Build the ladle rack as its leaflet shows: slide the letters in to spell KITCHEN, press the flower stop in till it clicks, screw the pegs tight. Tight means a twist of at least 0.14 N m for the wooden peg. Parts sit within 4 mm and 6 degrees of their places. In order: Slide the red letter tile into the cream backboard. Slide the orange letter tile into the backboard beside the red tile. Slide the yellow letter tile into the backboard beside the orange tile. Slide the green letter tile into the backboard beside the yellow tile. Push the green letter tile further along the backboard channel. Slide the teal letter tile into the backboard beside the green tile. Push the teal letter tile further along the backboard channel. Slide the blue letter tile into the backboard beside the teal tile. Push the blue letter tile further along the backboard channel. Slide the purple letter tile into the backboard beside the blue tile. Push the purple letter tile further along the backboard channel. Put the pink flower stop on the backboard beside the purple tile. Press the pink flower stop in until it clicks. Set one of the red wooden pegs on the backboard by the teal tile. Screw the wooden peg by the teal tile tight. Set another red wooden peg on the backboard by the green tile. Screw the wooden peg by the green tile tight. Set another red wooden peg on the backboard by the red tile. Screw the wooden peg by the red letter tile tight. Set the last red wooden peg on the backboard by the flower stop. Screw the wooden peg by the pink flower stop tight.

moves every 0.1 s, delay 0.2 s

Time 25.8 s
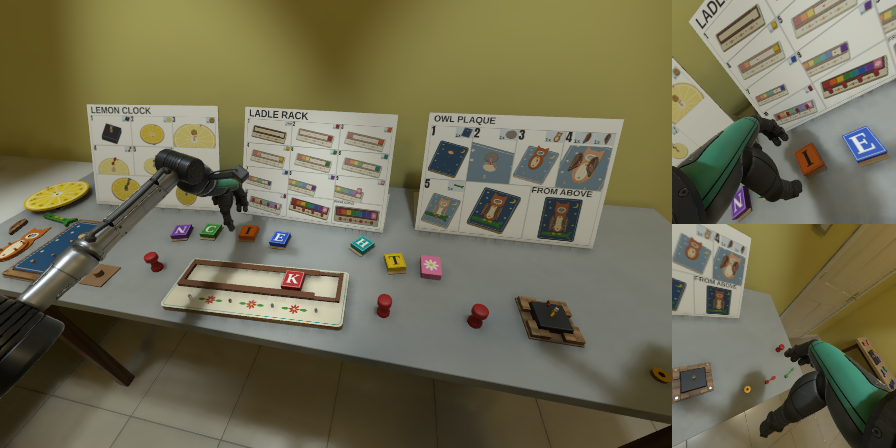C539 R620554292500600500584500554096t515488623i521606624m504606625r487607622l472604602e628532202 L436607386502600500492500400062t515492625i524414625m507415625r490460566l478461559e406569282 E511532

L500500500
hold
L501500500
L505502500
L510505500499500501500
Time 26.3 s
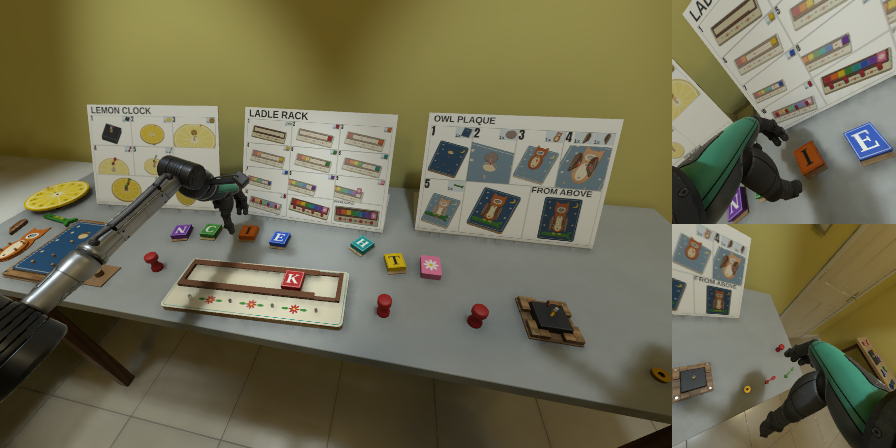C539 R620554292500600500584500554096t515488623i521606624m504606625r487607622l472604602e628532202 L436608386501600500492500400062t515492625i524414625m507415625r490460566l478461559e406569282 E511532

L513508500
L512511500499500501500
L507513500
L503513500t500497500i500504500m500503500e502501500
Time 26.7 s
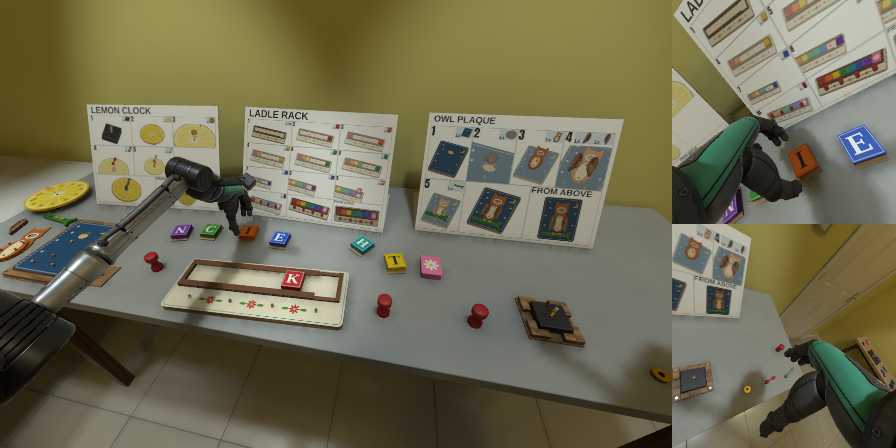C539 R620554292500600500584500554096t515488623i521606624m504606625r487607622l472604602e628532202 L440611386501600499492499400062t515492625i524414625m507415625r490460566l478461559e408570283 E511532

L501510499t500492500i500509500m500508500
L500507500t500488500i500513500m500512500
L500505500t500489500i500512500m500512500
L501503500t500490500i500505500m500505500
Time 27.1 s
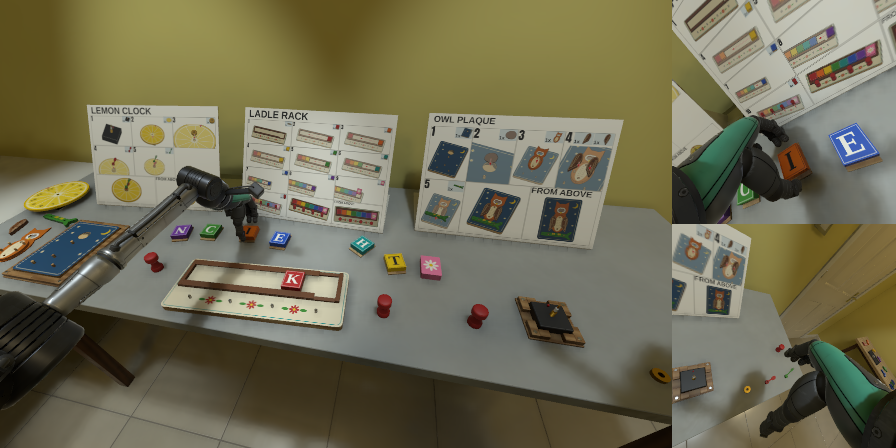C539 R620554292500600500584500554096t515488623i521606624m504606625r487607622l472604602e628532202 L441616386500600499492499400053t515487625i524420625m506419625r490460566l478461559e409571283 E511532

Lt500501500i499500500
Lt501497499i499502500m500502499
L500501500t501493498i499505499m500505498r500500497l501500498
Lt501489498i500506499
